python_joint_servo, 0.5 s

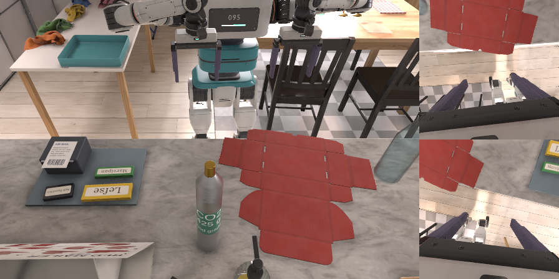R joints 107 39 -80 102 -72 108 -114, 420 -170 223, 0 0 -100, 0 -100 0, 128. L joints 118 40 -94 102 -66 100 -117, 418 171 223, 0 0 -100, 0 -100 0, 128. Torso joints 382. Base. Camera 1292 -220 776, -71 8 -70, 10 99 2
right.servo_j([1.872, 0.689, -1.388, 1.778, -1.254, 1.879, -1.981])
right.gripper.move(0.128)
left.servo_j([2.064, 0.701, -1.633, 1.782, -1.146, 1.738, -2.037])
left.gripper.move(0.128)
torso.move(0.382)
base.move(0.000, 0.000, 0.000)

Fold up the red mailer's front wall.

right.servo_j([1.874, 0.689, -1.387, 1.781, -1.251, 1.880, -1.978])
left.servo_j([2.065, 0.704, -1.632, 1.786, -1.144, 1.738, -2.035])
base.move(0.135, -0.004, -0.053)
